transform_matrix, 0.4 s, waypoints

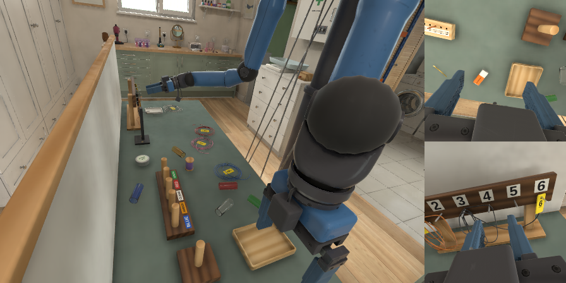R 529 -487 134, 96 -3 -26, -3 -100 0, 39. L 433 468 188, 0 0 -100, 0 -100 0, 94. Base. Camera 633 591 477, -36 -78 -51, -93 36 11
right matrix: 0.261 -0.033 0.965 0.529 -0.008 -0.999 -0.032 -0.487 0.965 0.000 -0.261 0.134; gripper: 0.039
left matrix: 1.000 0.000 -0.001 0.433 0.000 -1.000 0.001 0.468 -0.001 -0.001 -1.000 0.188; gripper: 0.094
base: 0.000 0.000 0.000

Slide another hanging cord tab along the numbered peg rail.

right matrix: 0.258 -0.030 0.966 0.533 -0.005 -1.000 -0.029 -0.328 0.966 0.002 -0.258 0.130; gripper: 0.032
left matrix: 1.000 0.000 0.000 0.433 0.000 -1.000 0.000 0.469 0.000 0.000 -1.000 0.188
